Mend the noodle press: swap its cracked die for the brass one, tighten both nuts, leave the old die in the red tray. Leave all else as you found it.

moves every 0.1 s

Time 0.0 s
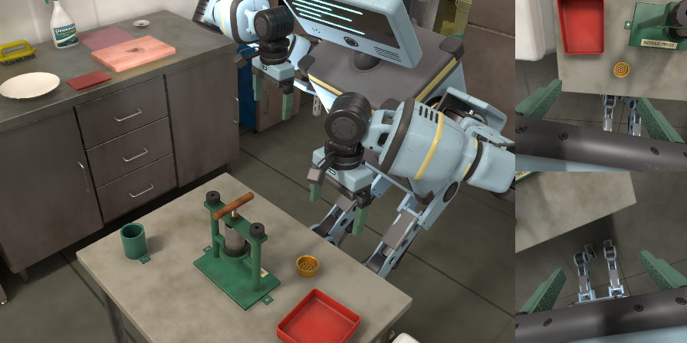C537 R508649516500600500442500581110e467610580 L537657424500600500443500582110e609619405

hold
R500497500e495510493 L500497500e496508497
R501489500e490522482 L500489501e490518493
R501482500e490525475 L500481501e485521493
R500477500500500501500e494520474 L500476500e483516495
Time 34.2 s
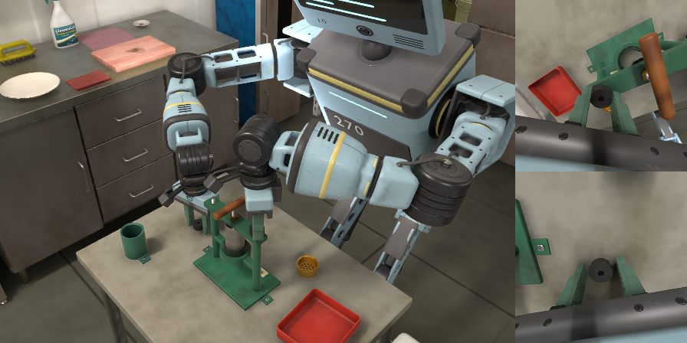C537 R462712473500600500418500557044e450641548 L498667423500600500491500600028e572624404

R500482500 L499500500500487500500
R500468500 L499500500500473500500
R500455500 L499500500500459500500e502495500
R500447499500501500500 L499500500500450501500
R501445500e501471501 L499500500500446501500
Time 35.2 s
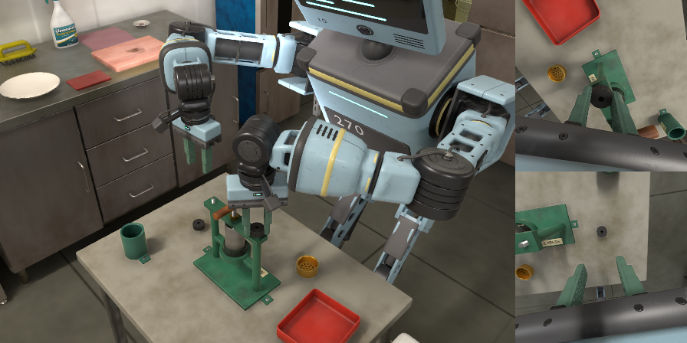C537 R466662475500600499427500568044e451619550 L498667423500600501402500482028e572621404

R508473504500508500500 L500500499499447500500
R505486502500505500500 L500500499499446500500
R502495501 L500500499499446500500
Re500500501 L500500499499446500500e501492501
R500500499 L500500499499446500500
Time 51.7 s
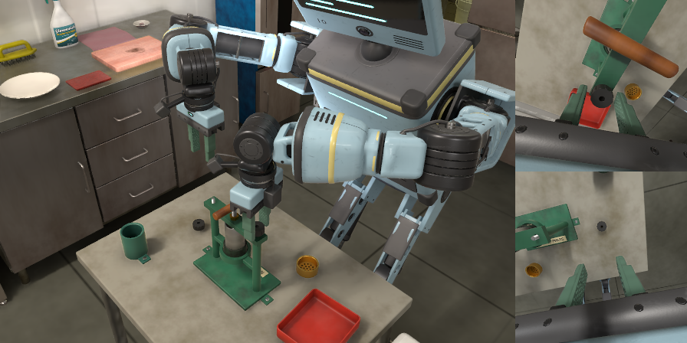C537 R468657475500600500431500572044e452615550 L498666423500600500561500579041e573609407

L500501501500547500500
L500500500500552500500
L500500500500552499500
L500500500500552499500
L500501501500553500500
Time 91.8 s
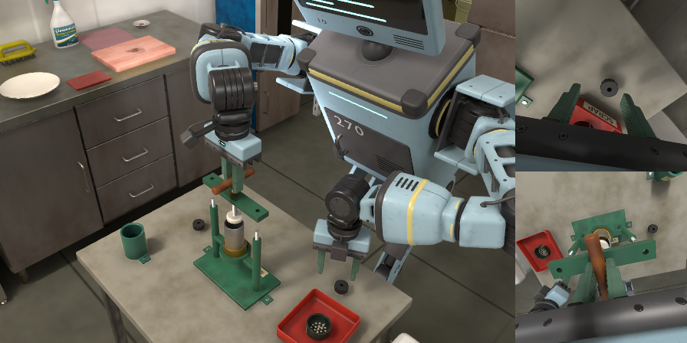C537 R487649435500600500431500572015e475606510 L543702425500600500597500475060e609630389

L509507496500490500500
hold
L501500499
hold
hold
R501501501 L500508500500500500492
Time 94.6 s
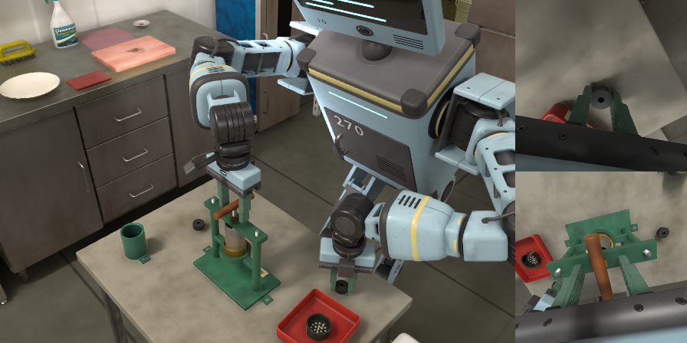C537 R487665435500600500431500573051e471615511 L545711424500600500599500484028e611635389

R500489500 L500489500
R499478501 L499477500e502486500
R496470506500499500500 L497462500500497500500e501478501
R491470514500498500500 L492451501500493500500
R482488527500496500500 L481451501500483499500
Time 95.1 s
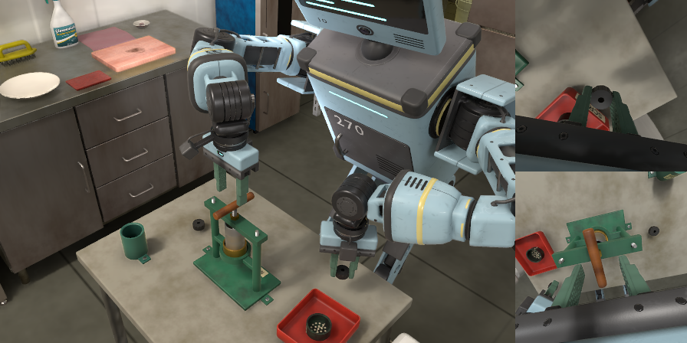C537 R486655437500600500430500572051e471609513 L544699424499600500599501487028e611627389

R474509537500494500500 L469457500500472499500
R470521542500493500500 L459462499500464500500
R471522542500493499500e474510543 L455466499500460500500e464478511
R474526540501494500500 L455468499500459500500
R477531536501495500500 L455468499499458500500
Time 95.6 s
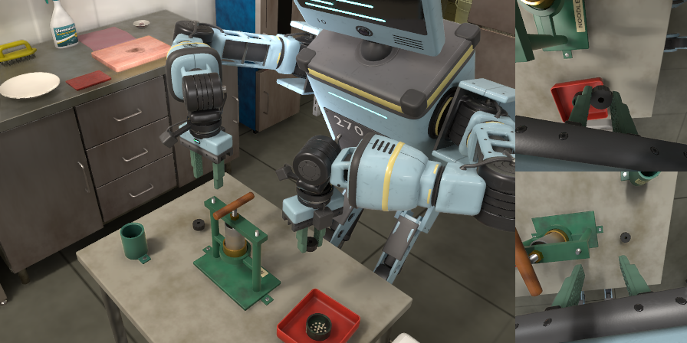C537 R472661457500600500423500564051e457614535 L526678424501600501589499545028e594616394

R480538531500495500500 L454469499499458501500
R482542525500496500500 L456471500500461501500e465474524
R489536516 L467479501500470500500e475455531
R495526508500499500500 L479486499499480500500e484449534
R498522506500499500500 L485489497499485501500e487456534
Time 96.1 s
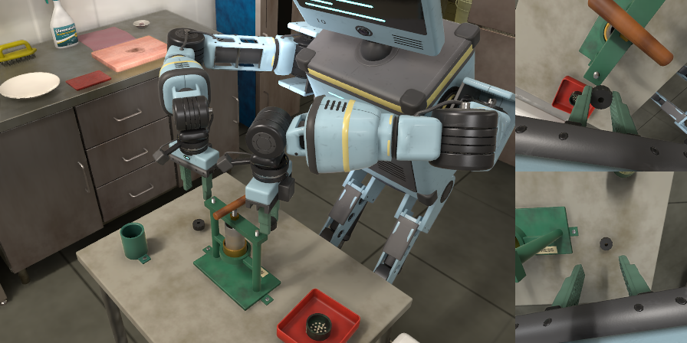C537 R463682470500600500419500558051e451624547 L504663424501600500540499592028e578598409

R497521505 L486489498500486501500e488465533
R496524504 L486492498500488501500e488475529
R497534504500499500500 L491502499499492501500e490488518
R498540503 L496511499e494497508
R500534501 L499510500500499500500e497500503
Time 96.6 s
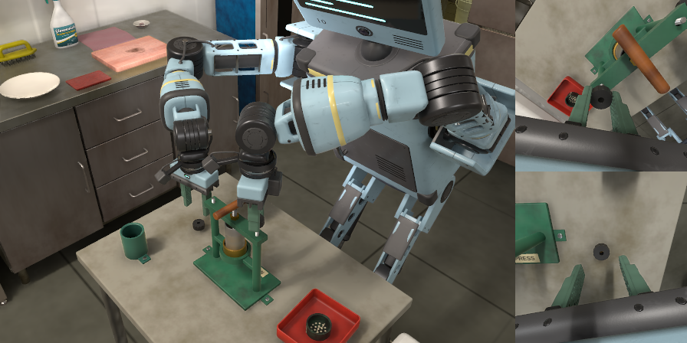C537 R462698472500600500418500557051e450631548 L498662423500600500523500597028e573587421

R500521500 L500503500
R500509500
hold
hold
R500501500
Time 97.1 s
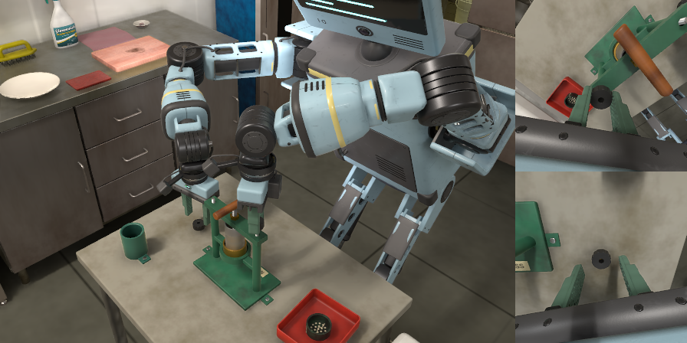C537 R462703472500600500418500557051e450634548 L498663423500600500523500597028e572587421

R500508500 L501501501
R500516500 L502503501
R500518500 L501505501
R499515500 L501507500e498500502
R500509500 L500508500e498500502
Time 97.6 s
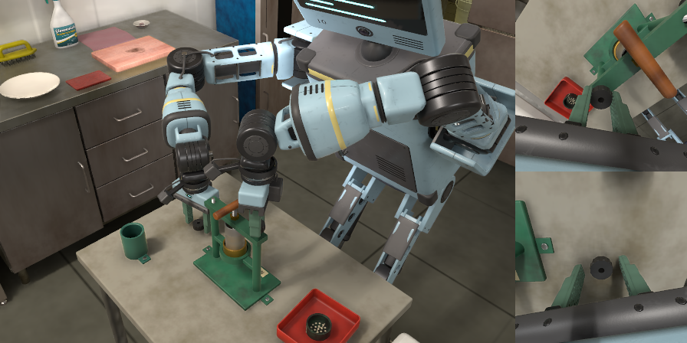C537 R462711472500600500418500557051e450637547 L499666423500600500523500597028e572587421

R500503500 L500507500e498501501
L500505500
hold
hold
hold
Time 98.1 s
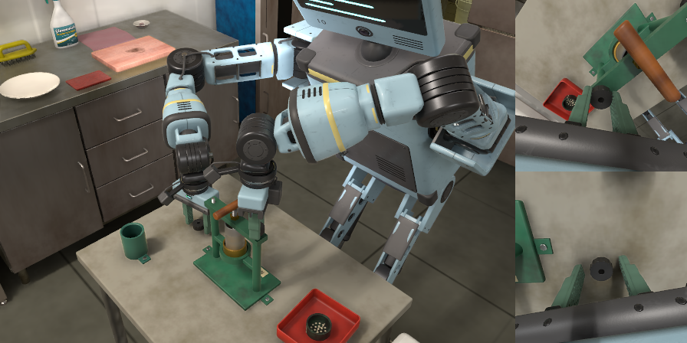C537 R462711472500600500418500557051e450638547 L498667424500600500523500597028e572588422

R500500500500500500460
R500500500500500500460
R500500500500500500460
R500500500500500500471
R500498500 L501501500500504500500
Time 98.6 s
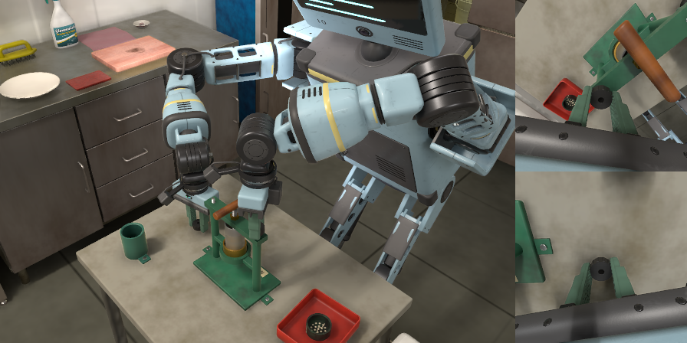C537 R462711472500600500418500557028e450638547 L498667424500600500524500597028e572588422

R500489500 L501501501500522500500e501509490
R500476500 L501501501500542499500
R500460500e500477502 L501501500500552499500
R501449500 L501501500500555499500e503516486
R502444500501497500500 L501501500500555499500
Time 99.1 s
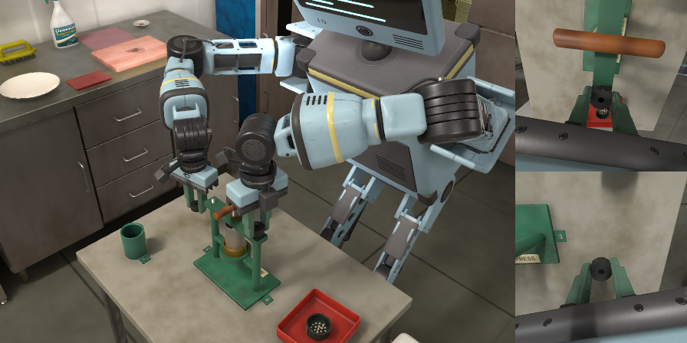C537 R462692472500600500418500557028e450629549 L498667423500600501587500550028e573594415

R503445501501493499500 L501501501500554499500
R505443502500486499500 L501501501500554499500
R507445504500479500500 L501502501499554499500
R510450505500472500500e504477503 L501502501499554499500
R511457506501470500500 L501502501499554499500
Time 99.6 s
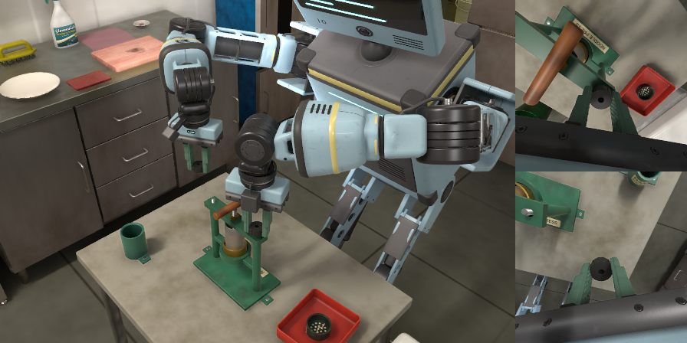C537 R465666474500600500404500529028e452617550 L498667423500600501593501464028e574601411

R509469505501476500500 L501502501499555499500e500508496
R505482503500484500500 L501502501499555499500
R502491501500492500500 L501502501499554499500
L501502501499554500500
L501502501499555500500
